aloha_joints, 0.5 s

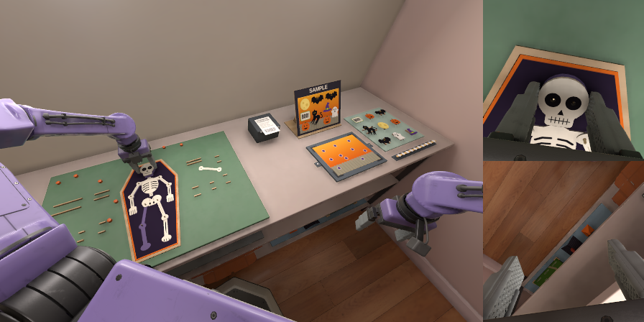R joints 162 24 -3 127 -25 -44 31, 399 -304 898, 0 0 -100, 0 100 0, 94. L joints 153 53 -12 97 -37 -58 -128, 439 516 839, 0 0 -100, 63 -78 0, 52. Torso joints 699. Base. Head 16 50. Camera 124 22 1410, 61 18 -77, 28 -96 0
[2.666, 0.927, -0.203, 1.685, -0.654, -1.005, -2.226, 0.56, 2.820, 0.411, -0.045, 2.216, -0.436, -0.769, 0.545, 1.00, 0.699, 0.000, 0.000, 0.000, 0.286, 0.877]

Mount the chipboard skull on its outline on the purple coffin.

[2.631, 0.934, -0.190, 1.677, -0.669, -0.980, -2.229, 0.45, 2.819, 0.411, -0.044, 2.216, -0.436, -0.770, 0.545, 1.00, 0.699, 0.000, 0.000, 0.000, 0.286, 0.877]
